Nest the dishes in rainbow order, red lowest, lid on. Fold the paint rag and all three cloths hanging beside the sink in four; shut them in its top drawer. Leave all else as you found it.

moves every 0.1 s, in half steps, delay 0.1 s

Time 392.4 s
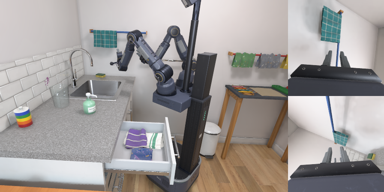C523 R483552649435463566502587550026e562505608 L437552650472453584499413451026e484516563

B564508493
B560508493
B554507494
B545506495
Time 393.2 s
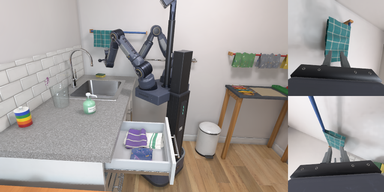C523 R453552676437463568503587550026e529504634 L407552678475453584497413451026e450515591

hold
hold
R499502504
hold
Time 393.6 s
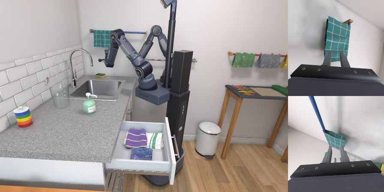C523 R453552675437463568503587550026e528504634 L407552678475453584497413451026e449515592

hold
hold
R499502504502500501500 L497502503502500501500
R491508508506500500500 L488506507504500499500
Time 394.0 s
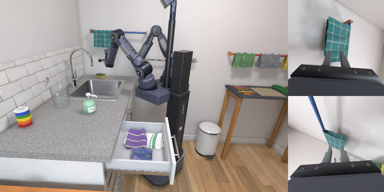C523 R453552676437463568503587550026e528505634 L407552678475453584497413451026e449516592

R481514515510498501500 L474514509509498498500
R471520521513498499500 L463518512513496499500
R465524528515498498500 L451524517516496501500
R460526530519496499500 L444526522519496499500
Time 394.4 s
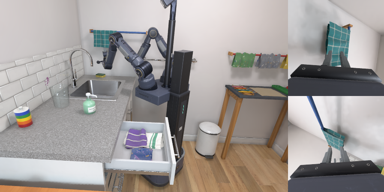C523 R448556679436458564503582557026e521509634 L400555681473447580498417444026e445522596

R461522535519496499500 L445522524519498499500
R465512534516498501500 L453514526519498499500
R472502532515498500500 L463506527515498500500
R478498533513498499500 L471500529513498499500
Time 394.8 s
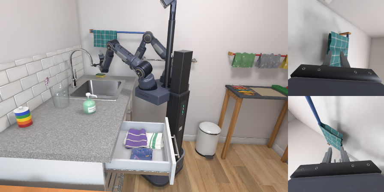C523 R439560686435450557502574567026e511519636 L388560686471436572498426433026e438536603

R480492534511500499500 L475494530513498499500
R479488536510500501500 L474490532511498499500
R479486536510500501500 L476488535511500499500
R484486533511500499500 L480488534511500499500
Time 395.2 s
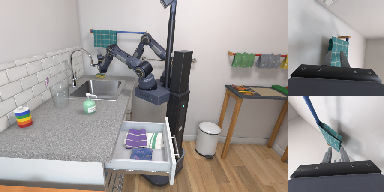C523 R434558694434446552501568573026e507523639 L382559693471430566499432427026e436546608

R488488526508500500500 L486490527508500500500
R493492517504500499500 L491490518504500499500
R498494508
R501496502502500501500
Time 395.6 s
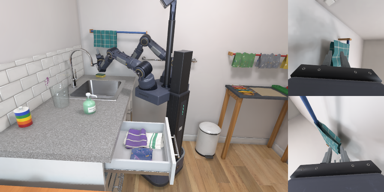C523 R430556699434443549502564576026e506525642 L378557698471427562498436423026e435553613

R504498499 L504498501
hold
hold
R503492505 L501492502
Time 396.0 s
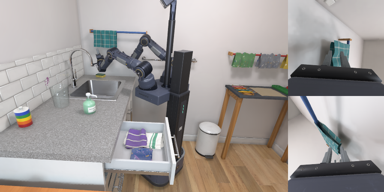C523 R431556699434443549502564577026e505525642 L378557698470427562498436424026e435553613

R502486509 L498486508
R501482513 L496482515
R499482512 L495480517
R497484512 L496480515
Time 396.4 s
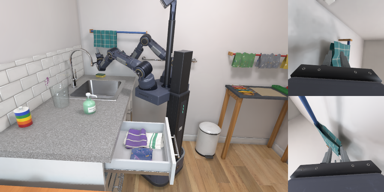C523 R430554700434443549502564577026e506524643 L377555700471427562498436424026e436553614

R493486509 L494480513
R491488508 L497484512
R491488508 L497486512
R493490509 L499486510
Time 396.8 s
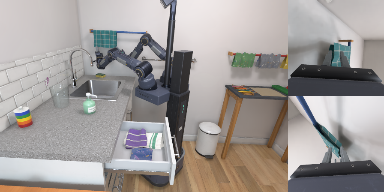C523 R428551703434443549502564577026e507524644 L375551704471427562498436424026e437554615

R493488509 L500484508
R493490509 L500486508
R491488508 L497486510
R492488506 L499486510
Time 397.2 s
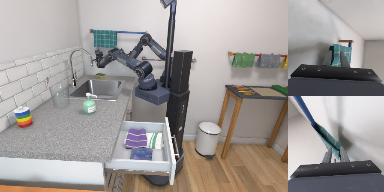C523 R426549705434443549502564577026e507524645 L374549706471427562498436424026e437555616

R492488506 L499484510
R491488508 L499486510
R491488508 L499486510
R494492507 L500488508
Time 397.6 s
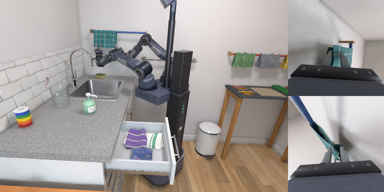C523 R423547706434443549502564577026e507524645 L373546708471427562498436424026e438556617

R496490507 L500488506
L501490502
hold
R502498499
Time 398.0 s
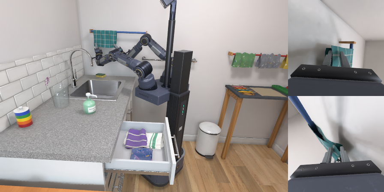C523 R422546708434443549502564577026e507524646 L372544710471427562498436424026e438557618

hold
L502498499
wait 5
R504500501500500500495 L504498501500500500495
L504500501
R503500503 L505500504
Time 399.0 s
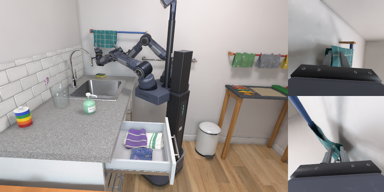C523 R422546708434443549502564577026e507524646 L372544710470427562498436424026e438558618

R503500503 L504500501
R503500503500500500495 L504500501500500500495
R504500501 L504502501
R502500501500500500495 L504500501502500501495
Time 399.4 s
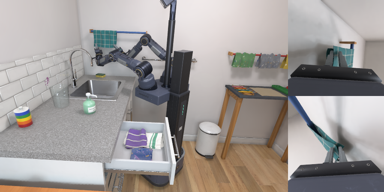C523 R422546708434443549502564577016e506525646 L372545710470427562498436424016e438558619

hold
R502498499499500502497 L504498499499500502497
hold
R504498499500500500497 L504498499500500500497
